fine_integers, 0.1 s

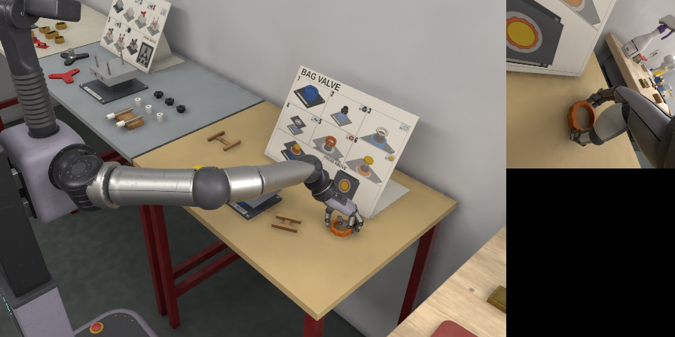R 583 -478 865, 0 0 -100, 55 -84 0, 52, tips 12 6 104, 20 71 105, 5 71 105, -8 34 56. Base. Camera -224 -1060 1766, 53 61 -59, 75 -66 -1
58294,-47773,86472,30110,8957,-51,5239,1220,588,10437,1993,7083,10543,520,7091,10517,-828,3392,5555,0,0,0

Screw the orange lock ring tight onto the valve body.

58296,-47770,86476,30109,8958,-51,3566,1411,2238,10335,1895,6502,10543,523,6331,10440,-828,3393,5227,-3,13,0
